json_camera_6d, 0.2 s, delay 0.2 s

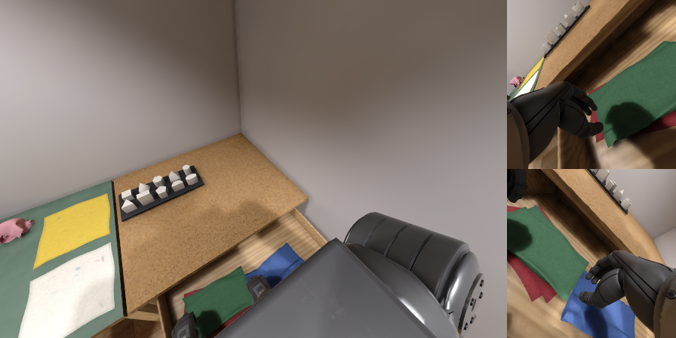R 5 446 605, 1 70 72, -55 -60 59, 22, tips 13 22 104, 18 57 105, 3 57 105, -10 57 102, -24 58 92. L -195 522 558, 0 68 73, 55 61 -57, 22, tips 12 -22 105, 18 -56 105, 3 -57 105, -11 -57 102, -23 -59 92. Base. Camera 1497, 0 -69 -72
{"right": {"position": [0.005, 0.446, 0.605], "rotation": [-0.836, 0.398, -0.379, -0.549, -0.595, 0.586], "gripper": 0.022, "thumb": [0.013, 0.022, 0.104], "index": [0.018, 0.057, 0.105], "middle": [0.003, 0.057, 0.105], "ring": [-0.010, 0.057, 0.102], "little": [-0.024, 0.058, 0.092]}, "left": {"position": [-0.195, 0.522, 0.558], "rotation": [0.834, -0.401, 0.380, 0.552, 0.611, -0.567], "gripper": 0.022, "thumb": [0.012, -0.022, 0.105], "index": [0.018, -0.056, 0.105], "middle": [0.003, -0.057, 0.105], "ring": [-0.011, -0.057, 0.102], "little": [-0.023, -0.059, 0.092]}, "base": [0.000, 0.000, 0.000]}

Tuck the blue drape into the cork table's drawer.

{"right": {"position": [0.064, 0.385, 0.614], "rotation": [-0.835, 0.399, -0.379, -0.551, -0.603, 0.577], "gripper": 0.023, "thumb": [0.013, 0.021, 0.105], "index": [0.018, 0.057, 0.105], "middle": [0.003, 0.058, 0.105], "ring": [-0.011, 0.057, 0.102], "little": [-0.023, 0.058, 0.092]}, "left": {"position": [-0.214, 0.479, 0.525], "rotation": [0.834, -0.400, 0.380, 0.551, 0.647, -0.527], "gripper": 0.022, "thumb": [0.012, -0.022, 0.105], "index": [0.018, -0.056, 0.105], "middle": [0.003, -0.057, 0.105], "ring": [-0.011, -0.056, 0.102], "little": [-0.023, -0.059, 0.092]}, "base": [0.000, 0.000, 0.000]}
